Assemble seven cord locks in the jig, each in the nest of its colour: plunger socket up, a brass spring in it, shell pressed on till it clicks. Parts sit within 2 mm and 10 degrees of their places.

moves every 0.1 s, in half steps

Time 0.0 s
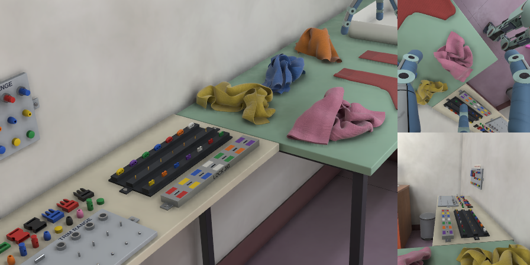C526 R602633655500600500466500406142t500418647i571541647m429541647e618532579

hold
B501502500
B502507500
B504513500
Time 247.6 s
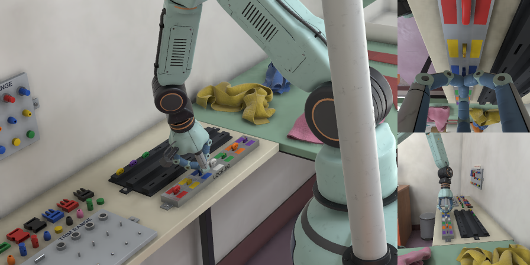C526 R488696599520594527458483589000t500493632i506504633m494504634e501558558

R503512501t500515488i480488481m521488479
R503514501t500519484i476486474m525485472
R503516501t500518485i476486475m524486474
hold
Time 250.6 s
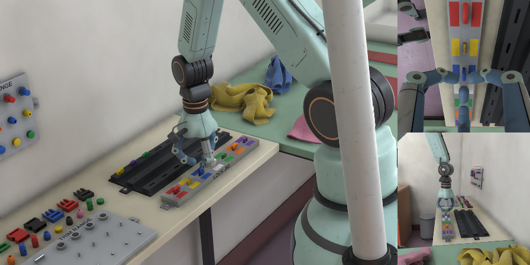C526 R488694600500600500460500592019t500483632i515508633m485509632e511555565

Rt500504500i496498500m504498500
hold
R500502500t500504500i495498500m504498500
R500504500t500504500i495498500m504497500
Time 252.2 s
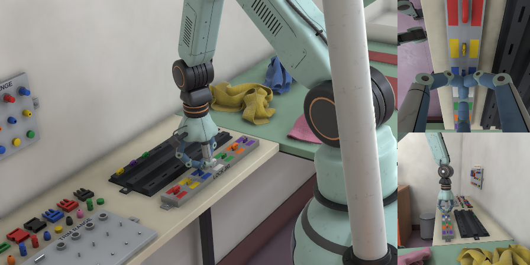C526 R488697600500600500460500592000t500493631i505503632m493503632e510557567

R501524497t500512492i483490486m517491486
Rt500518487i476486477m524487477
Rt500518486i476486476m525486476
R501516497t500518487
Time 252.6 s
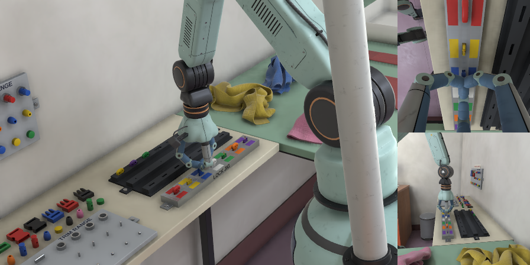C526 R488697600500600500460500592000t500494630i505504631m494503631e510557567

R501510497m524486477
R501504497
R501500497m524486476
R501500497500500500500t500518485i476485475m524486475
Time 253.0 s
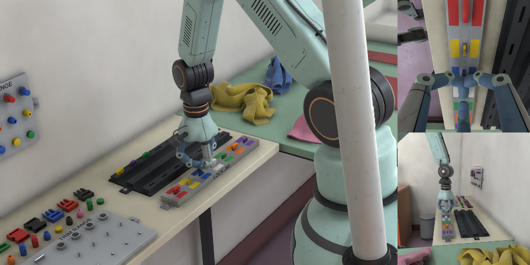C526 R488697600500600500460500592000t500494632i505503632m494503632e510557567

hold
R500500500
hold
hold
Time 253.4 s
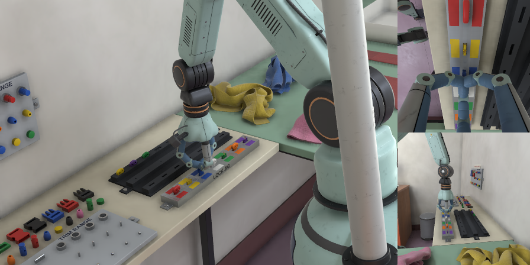C526 R488697600500600500460500592000t500494632i505503632m494503632e510556566

R500504500
R500508500t500514488i479488480m521488480
R500512500t500510491i484491485m516491485
R500516500t500506495i489494491m511494491
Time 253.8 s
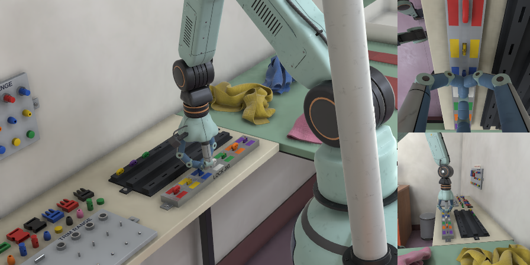C526 R488697600500600500460500592000t500494631i505503632m494503632e510557567

R499520498t500502498i494498496m506497496
R501520497t500499500i497500499m502499499
R501520497t500507496i489495492m511494492
Rt500514491i481490484m519489484
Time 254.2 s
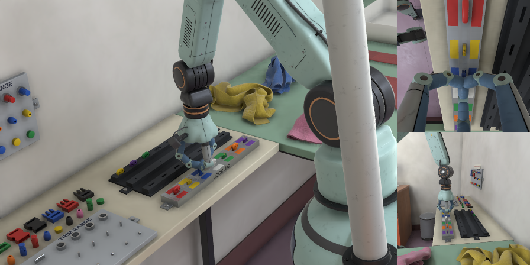C526 R488697600500600500460499592000t500493630i505503630m494503630e509557567

Rt500517488i477487478m523487478
Rt500517488
Rt500517488
Ri476486478m524487478
R502518499t500501503i499499503m502499503
R502514499t500502503m503499502
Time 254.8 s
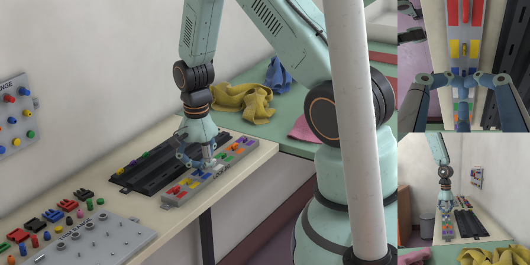C526 R488697600500600500460499592000t500494631i505503631m494503631e510557567

R502508499t500499501i500499500m501500500
R500504500t500507496i490493492m511494492
R500500500t500514489i481488481m520489481
R499498498t500517485i477486475m524487475
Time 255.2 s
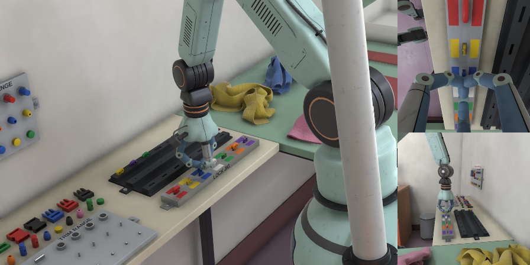C526 R488697600500600500460500592000t500494631i505503631m494503632e510557567

Rt500517486
Ri477487476m523487476
hold
hold
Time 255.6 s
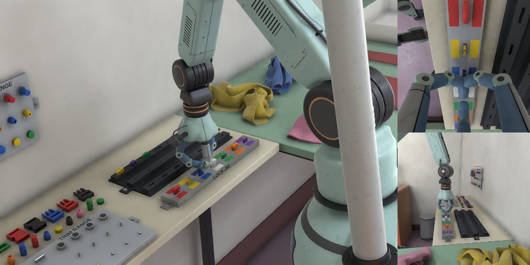C526 R488696600500600500460500592000t500494631i505503632m494503632e510556566

Rt500516487i478487477m522488477
Rt500512490i482490483m518491483
Rt500508493i487493488m513493488
Rt500504496i492496493m508496493
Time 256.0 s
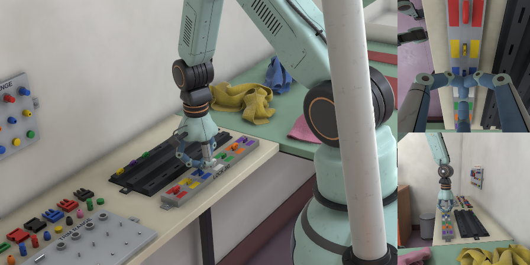C526 R488696600500600500460500592000t500494631i505503632m494503632e510556566

Rt500499499i497499498m503499498
Rt500498500i499500499m501500499
Ri499500499m501500499
hold
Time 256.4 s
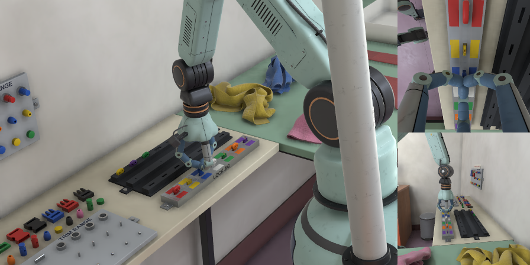C526 R488696600500600500460500592000t500491631i506504632m493504632e510556566

hold
Rt500501500
hold
R498500501
hold
hold
Rt500502500
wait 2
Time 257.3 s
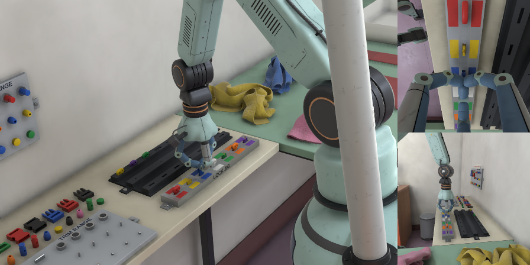C526 R488696600500600500460500592000t500492632i506504632m493504632e510556566

R500492500t500499500i500501500m500501499
R500484500t500494500i505504500m495503500
R502488499t500492500i508505500m493505500
Ri508504501
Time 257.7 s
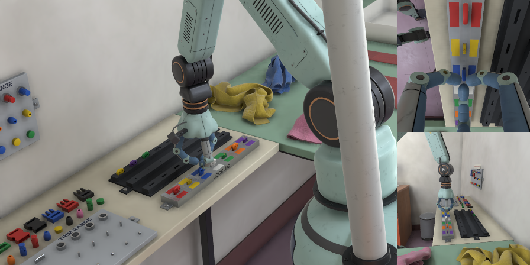C526 R488694600500600500460500592012t500486632i511508632m488507632e511555565

hold
Ri502501501
Rm499500500
hold
Ri500499499m500499500
Ri500499499m501499500
Rt500505500i496497500m504498500
Rm504498500
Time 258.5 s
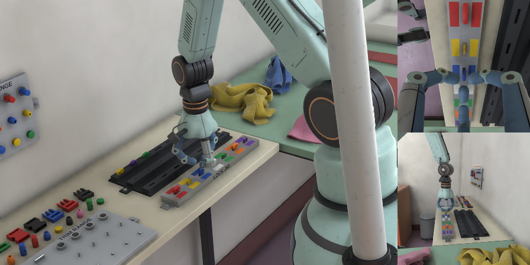C526 R488694600500600500460500592016t500485632i514508632m486508632e511555565

Rm504498500
Rt500504500i496497500m504498500
Rt500504500i496497500m504498500
Rt500504500i496497500m504497500
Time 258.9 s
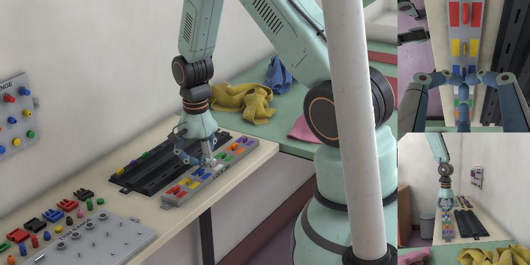C526 R488694600500600500460500592004t500491632i509505633m491505633e511555565

Rt500504500i495497500m504497500
Rt500504500m504497500
R501500502t500502499i497498498m503498498
R504500505t500503498i495497496m504498497
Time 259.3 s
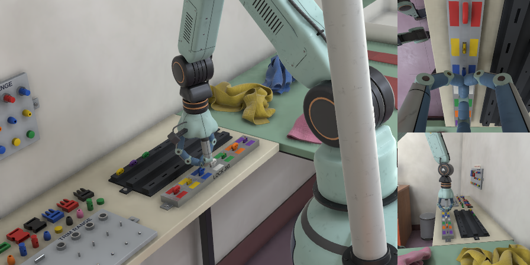C526 R488694600500600500460500592000t500493633i507504634m493504634e511555565

R507500510m504497496
R510502512t500504498
R509504510
R506506506t500503498
